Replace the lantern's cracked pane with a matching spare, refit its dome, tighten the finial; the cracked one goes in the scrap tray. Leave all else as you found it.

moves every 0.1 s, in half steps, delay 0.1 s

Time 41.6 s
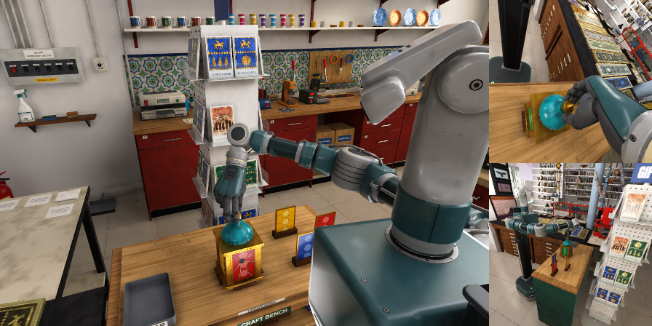C524 R491614421501600501460501408025t513525624i524565626m505564625r490543556l478542551e568576413

R503498498500616503500t501496500i499506500m501506500l501497503e614496522
R500498497500610503500t501499500r500498507l501498505
R498498497501604502500m501502500l500499503
R498498497500598503500r500501503l500500502e552446498
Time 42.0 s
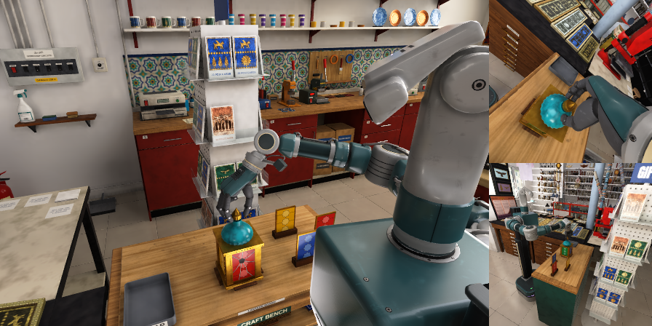C524 R492614421501600500407501464035t514521624i524571626m506571625r490541561l479539555e591576417

R498498497500594503500r500500502l500500502
R499498498500590503500r500500502
R498498497500588500500e493466495
R498500497500590500500l500500502e476506501
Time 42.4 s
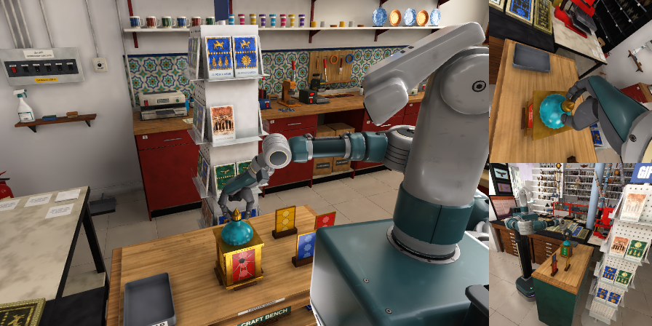C524 R492614421500600500404500528035t515522624i523572626m506571625r490541565l478539557e598564416

R498500497500596500500r500499501
R499500498500606500500
R498498497500614500500
R498498497500618500500
